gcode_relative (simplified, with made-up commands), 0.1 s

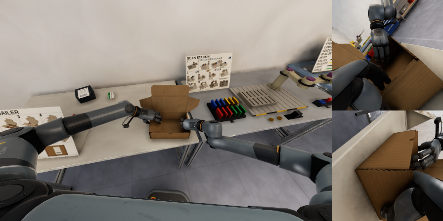R 550 -109 36, 69 0 -72, -1 100 -1, 4, tips 18 41 122, 25 60 122, 6 62 123, -14 62 121. L 533 115 61, 21 -20 -96, -7 97 -22, 52, tips 17 -16 124, 27 -86 124, 6 -83 125, -15 -76 121. Base. Head 4 50. Camera 125 6 665, 65 4 -76, 6 -100 0

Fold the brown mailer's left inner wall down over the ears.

T1 G91 G1 X0.0 Y0.0 Z0.0 A0.0 B0.0 C0.0 S0.0
T2 G91 G1 X0.2 Y0.1 Z-4.0 A2.0 B-1.1 C0.0 S49.9
